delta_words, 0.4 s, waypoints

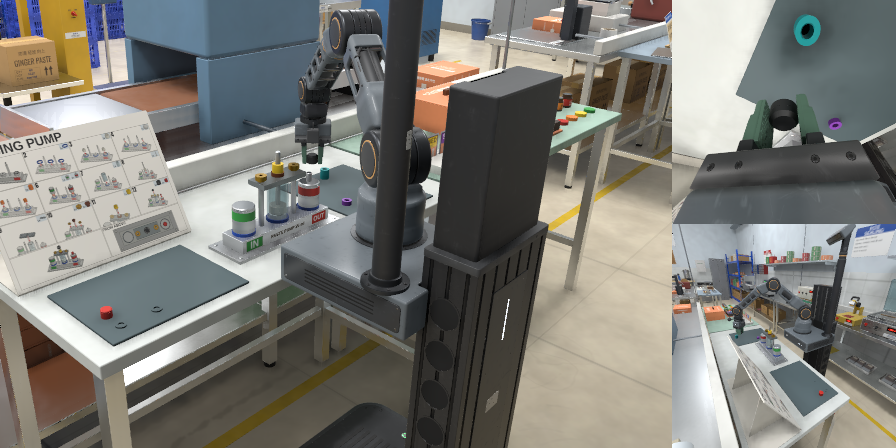R -41 647 1793, 0 100 1, 100 0 3, 31. Base. Camera 730, 2 43 90, 100 -4 0

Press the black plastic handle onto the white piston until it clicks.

R left 28 up 108 near 110 tipnear 1 ccw 15 close 13 B500500500
